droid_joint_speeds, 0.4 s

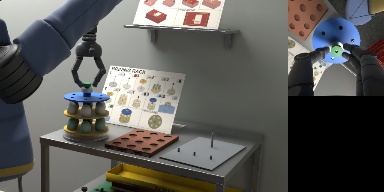R joints 130 0 -104 108 -63 34 43, 547 227 1042, -1 1 -100, -93 36 1, 38, tips 0 -31 176, 15 30 178, -15 30 178. Torso joints 564. Base. Camera -305 -1405 1358, 56 80 -20, 82 -57 4

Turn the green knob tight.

[0.18, -0.06, -0.20, 0.01, 0.28, 0.09, -1.75, 0.75, 0.000, 0.000, 0.000, 0.000, 0.000, 0.000, 0.000, 0.000, 0.000, 0.001, 0.000, 0.000, 0.000]
